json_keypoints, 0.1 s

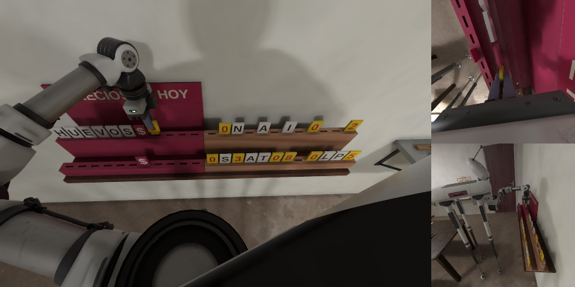R 682 22 1033, -1 -1 -100, 93 -37 0, 5. Base. Head -23 52. Camera 239 -29 1428, 56 -24 -79, -39 -92 0
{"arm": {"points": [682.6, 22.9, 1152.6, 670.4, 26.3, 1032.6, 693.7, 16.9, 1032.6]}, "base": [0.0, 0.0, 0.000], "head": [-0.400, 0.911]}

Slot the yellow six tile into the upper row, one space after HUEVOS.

{"arm": {"points": [682.3, 22.0, 1149.6, 672.3, 24.4, 1029.6, 690.9, 17.0, 1029.6]}, "base": [0.0, -0.1, 0.000], "head": [-0.398, 0.911]}
